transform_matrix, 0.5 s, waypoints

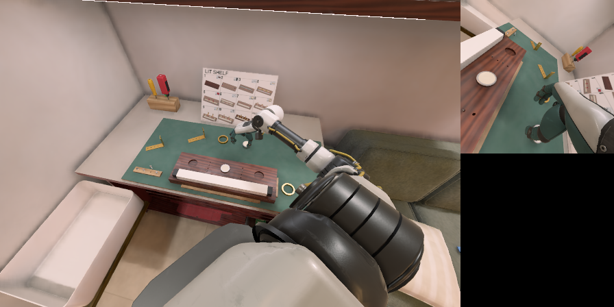R 443 -425 99, 2 1 -100, 86 50 3, 55, tips 15 11 124, 24 82 125, 7 82 125, -10 40 66, -21 39 60. Base. Head -38 52. Camera 53 -52 711, 48 -38 -79, -61 -79 0
matrix: -0.503 0.864 0.025 0.443 0.864 0.503 0.015 -0.425 0.000 0.029 -1.000 0.099; gripper: 0.055; thumb: 0.015 0.011 0.124; index: 0.024 0.082 0.125; middle: 0.007 0.082 0.125; ring: -0.010 0.040 0.066; little: -0.021 0.039 0.060
base: 0.000 0.000 0.000
head: -0.662 0.907

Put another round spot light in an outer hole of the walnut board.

matrix: -0.502 0.864 0.026 0.465 0.865 0.502 0.012 -0.486 -0.003 0.029 -1.000 0.071; gripper: 0.056; thumb: 0.015 0.012 0.124; index: 0.023 0.082 0.125; middle: 0.006 0.082 0.125
head: -0.660 0.907
